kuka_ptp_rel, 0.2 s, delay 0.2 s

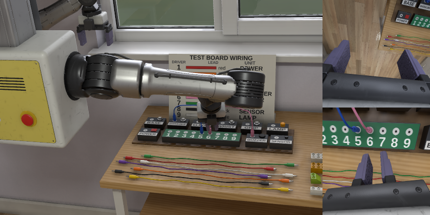R joints 50 78 -79 111 58 -46 31, 451 -431 106, 39 8 -92, 22 -98 1, 19. L joints 83 11 -64 91 83 -115 78, 506 -7 399, 0 0 -100, 0 -100 0, 94. Torso joints 491. Base. Camera -1072 -758 974, 85 28 -45, 27 -96 -9

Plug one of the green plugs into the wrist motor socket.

R: PTP_REL {A1 1.92, A2 -0.21, A3 0.28, A4 -3.83, A5 4.90, A6 -9.90, A7 -18.45}
L: PTP_REL {A1 -0.02, A2 -0.01, A3 0.00, A4 0.04, A5 0.01, A6 0.01, A7 0.05}
